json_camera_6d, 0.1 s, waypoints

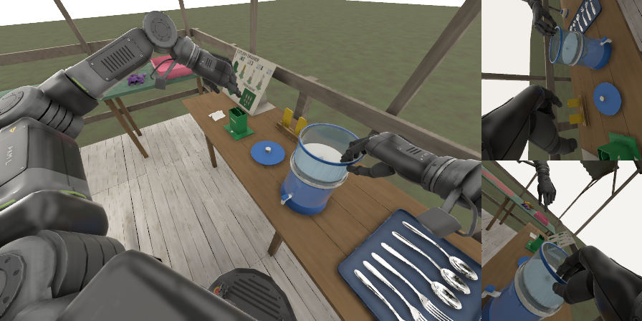R 262 7 386, -12 24 96, -38 -91 18, 5, tips 16 35 124, 21 56 126, 4 54 124, -12 57 122, -28 58 109. L -43 -223 527, 29 12 95, -90 -31 31, 45, tips 15 -6 125, 15 -87 126, 6 -44 74, -10 -41 65, -22 -39 60. Base. Head 24 45. Camera 575, -2 -67 -75
{"right": {"position": [0.262, 0.007, 0.386], "rotation": [-0.919, 0.342, -0.194, -0.376, -0.910, 0.177], "gripper": 0.005, "thumb": [0.016, 0.035, 0.124], "index": [0.021, 0.056, 0.126], "middle": [0.004, 0.054, 0.124], "ring": [-0.012, 0.057, 0.122], "little": [-0.028, 0.058, 0.109]}, "left": {"position": [-0.043, -0.223, 0.527], "rotation": [-0.336, 0.942, -0.017, -0.896, -0.314, 0.314], "gripper": 0.045, "thumb": [0.015, -0.006, 0.125], "index": [0.015, -0.087, 0.126], "middle": [0.006, -0.044, 0.074], "ring": [-0.010, -0.041, 0.065], "little": [-0.022, -0.039, 0.060]}, "base": [0.000, 0.000, 0.000], "head": [0.417, 0.786]}

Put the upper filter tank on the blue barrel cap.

{"right": {"position": [0.271, -0.013, 0.363], "rotation": [-0.921, 0.335, -0.200, -0.370, -0.912, 0.177], "gripper": 0.028, "thumb": [0.015, 0.022, 0.124], "index": [0.021, 0.070, 0.126], "middle": [0.004, 0.067, 0.125], "ring": [-0.012, 0.069, 0.122], "little": [-0.028, 0.069, 0.109]}, "left": {"position": [-0.042, -0.223, 0.527], "rotation": [-0.335, 0.942, -0.022, -0.900, -0.313, 0.304], "gripper": 0.045, "thumb": [0.015, -0.006, 0.125], "index": [0.015, -0.088, 0.126], "middle": [0.006, -0.044, 0.073], "ring": [-0.010, -0.041, 0.065], "little": [-0.022, -0.039, 0.060]}, "base": [0.000, 0.000, 0.000], "head": [0.414, 0.786]}
